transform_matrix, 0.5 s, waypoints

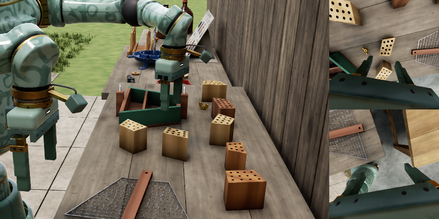R 498 -349 154, 0 0 -100, 24 -97 0, 110. L 580 118 149, -1 -1 -100, -11 -99 1, 62. Base. Camera 944 -934 518, -32 89 -33, 94 35 4
right matrix: 0.971 0.238 0.005 0.498 0.238 -0.971 -0.001 -0.349 0.004 0.003 -1.000 0.154; gripper: 0.110
left matrix: 0.994 -0.107 -0.007 0.580 -0.107 -0.994 -0.007 0.118 -0.006 0.007 -1.000 0.149; gripper: 0.062
base: 0.000 0.000 0.000

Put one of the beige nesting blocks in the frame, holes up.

right matrix: 0.971 0.238 0.005 0.497 0.238 -0.971 -0.001 -0.349 0.005 0.002 -1.000 0.155
left matrix: 0.994 -0.107 0.005 0.590 -0.107 -0.994 -0.010 0.110 0.007 0.010 -1.000 0.141
